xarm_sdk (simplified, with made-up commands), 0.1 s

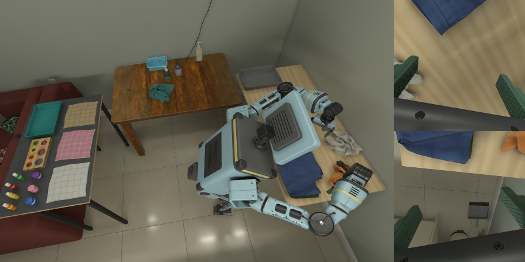R 562 -170 1063, 2 1 -100, 85 53 2, 110. L 541 193 1072, 1 0 -100, -83 56 -1, 109. Base. Camera -144 -582 2207, -6 55 -83, 100 6 -4
right.set_servo_cartesian([562.2, -170.2, 1062.7, 178.9, 0.1, 122.1])
right.set_gripper_position(847)
left.set_servo_cartesian([541.1, 192.7, 1072.1, -179.7, 0.1, -124.3])
left.set_gripper_position(840)
base.move(0.0, 0.0, 0.0)

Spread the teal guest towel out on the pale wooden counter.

right.set_servo_cartesian([561.5, -171.1, 1062.9, 178.8, 0.1, 122.1])
left.set_servo_cartesian([540.6, 191.5, 1072.8, -179.7, 0.2, -124.3])
base.move(2.8, 17.0, 3.4)
